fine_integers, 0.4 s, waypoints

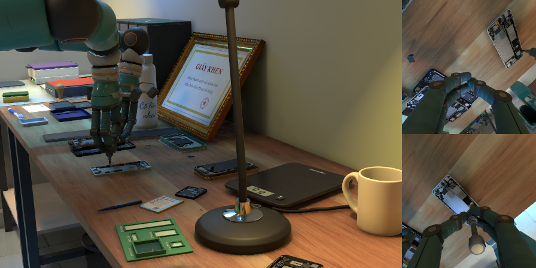R 517 -88 67, 0 0 -100, -70 -71 0, 4, tips 0 -9 145, 12 9 146, -12 13 145. L 580 46 55, -29 -12 -95, -70 -65 29, 0, tips 0 6 145, 12 -4 146, -12 -3 146. Base. Camera 172 -1256 391, 43 87 -25, 90 -45 -2
51733,-8835,6665,29023,-11943,55,353,0,-945,14501,1152,912,14584,-1152,1324,14549,58031,4552,5470,26502,-11752,-3186,0,0,567,14510,1151,-394,14625,-1152,-317,14632,0,0,0

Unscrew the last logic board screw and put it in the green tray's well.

51562,-9111,7012,23642,-20625,49,0,0,484,13794,1151,383,14367,-1151,-483,13736,58031,4557,5455,26502,-11750,-3187,0,0,388,14444,1151,-241,14542,-1151,-162,14586,22,0,0
